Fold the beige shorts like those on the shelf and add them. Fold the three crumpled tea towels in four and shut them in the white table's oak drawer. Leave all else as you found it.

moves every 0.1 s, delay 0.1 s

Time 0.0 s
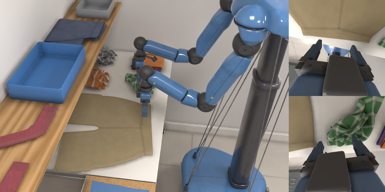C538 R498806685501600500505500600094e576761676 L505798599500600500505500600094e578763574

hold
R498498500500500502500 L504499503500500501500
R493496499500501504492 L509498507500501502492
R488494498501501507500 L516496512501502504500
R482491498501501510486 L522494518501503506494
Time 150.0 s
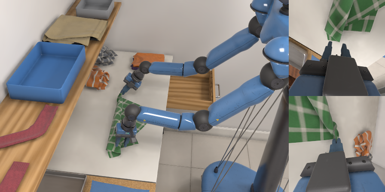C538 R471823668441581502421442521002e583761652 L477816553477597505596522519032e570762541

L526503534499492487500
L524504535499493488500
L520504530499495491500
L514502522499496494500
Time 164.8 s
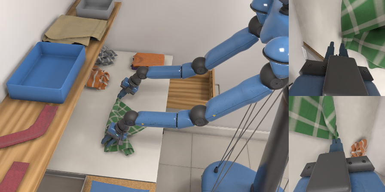C538 R467823658441581507420441511002e580758646 L455822561442581508580559490028e566758544

L504491499
L508484497
L512480495500500499500
R501499500 L516479495500498498500
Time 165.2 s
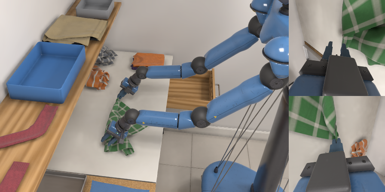C538 R467823658442581507420442511002e579758646 L457817560442581508580559489030e570763543

L520487498502494495500
L522497501503490492500
L523502504503487490500
L523502507502487490500
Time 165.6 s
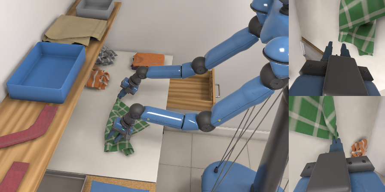C538 R467823658442581507420442511002e579758646 L466813559449586504586551500030e575766543

L524501510502488490500
L525501512503487490500
L525502516503487490500
L525502519503488490500
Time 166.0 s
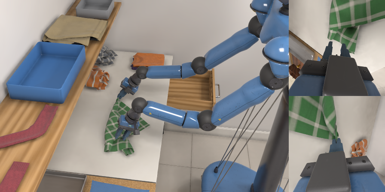C538 R467823658442581507420442511002e579758646 L476814564462592499590538520030e576767547

L525502523503488490500
L526503526503487490500
L527503529503487491500
L527503532503488490500
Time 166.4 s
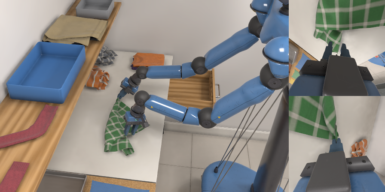C538 R467823658442581507420442511002e579758646 L488815575476597497589523539030e578767552

L527504536503488490500
L527504539503488490500
L526504540503488491500
L524504539503489492500
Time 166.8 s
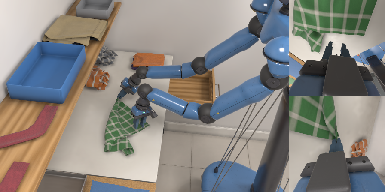C538 R467823658442581507420442511002e579758646 L500817591491600498583509555030e577764559

L519504532502492493500
L514502522502495495500
L508501511501497498500
L502500503
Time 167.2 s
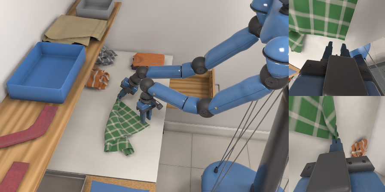C538 R467823658442581507420442511002e579758646 L507818602500600500577500564030e577762563

hold
hold
hold
hold
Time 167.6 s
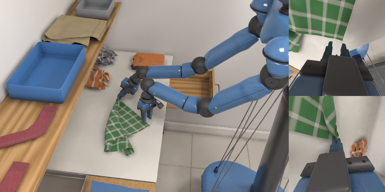C538 R467823658442581507420442511002e579758646 L508818603500600500576500565030e577762563

L500505503
L499512505
L498518506
L498521507
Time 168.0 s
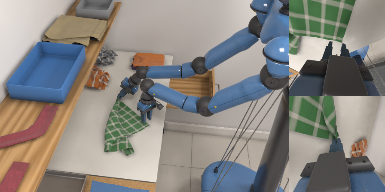C538 R467823658442581507420442511002e579758646 L507822604500600500576500565030e577761564

L500521505
L500517502
L500513500
L500510500
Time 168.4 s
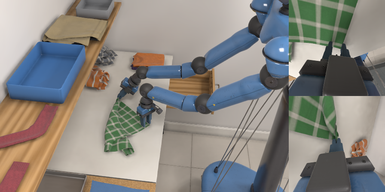C538 R467823658442581507420442511002e579758646 L507831606500600500576500565030e575759566

L500506500
L500503500
hold
hold
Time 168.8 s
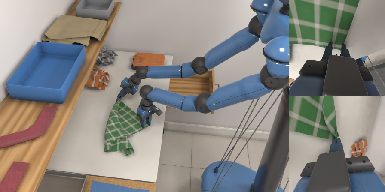C538 R467823658442581507420441511002e579758646 L507832606500600500576500565030e575758566

L501502500500500499490
L501502500500500499490
L501502500500500500490
hold
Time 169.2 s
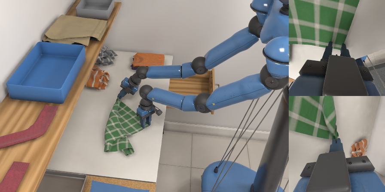C538 R467823658442581507420442511002e579758646 L507832606500600500576500565028e574758566

hold
hold
L500502499500500499490
L500502499500500499490
L501503499500500500490
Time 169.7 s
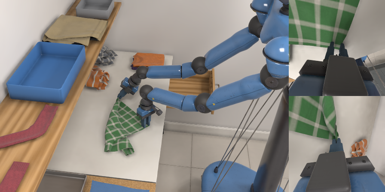C538 R467823658442581507420442511002e579758646 L507832606500600500576500565020e574758566

hold
L501502500500500500497
L501503500500500500503
L501503500500500499495
